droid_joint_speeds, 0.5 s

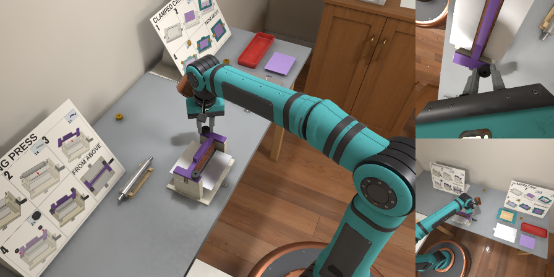R joints 22 -5 109 0 76 33, 560 -201 928, 1 0 -100, 82 57 0, 26. Camera 176 519 1795, 31 -59 -75, -89 -46 -1

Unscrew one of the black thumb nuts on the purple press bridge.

[0.00, 0.00, 0.00, -0.01, 0.00, -2.04, 1.00]
